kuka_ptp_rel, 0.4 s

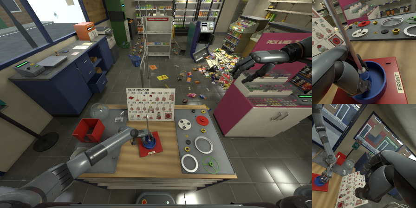R joints 31 65 15 88 122 -102 -48, 518 -360 573, 9 39 -92, 18 90 40, 33, tips 17 22 124, 26 71 125, 6 71 125, -13 40 67. L joints 19 33 -49 84 75 -38 -25, 477 53 46, -22 -29 -93, -63 77 -9, 18, tips 16 -30 123, 25 -65 124, 6 -64 125, -14 -43 56. Torso joints 936. Base. Head 0 46. Camera 131 0 812, 70 0 -72, 0 -100 0

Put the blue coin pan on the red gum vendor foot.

L: PTP_REL {A1 0.06, A2 -0.14, A3 -0.02, A4 -0.21, A5 0.03, A6 0.03, A7 -0.10}
L: GRIP(17.1)
L: SET_thumb({thumb_x -0.6, thumb_y 15.2, thumb_z 4.1})
L: SET_index({index_x -0.1, index_y -6.0, index_z 0.8})
L: SET_middle({middle_x 0.0, middle_y -9.0, middle_z 3.1})
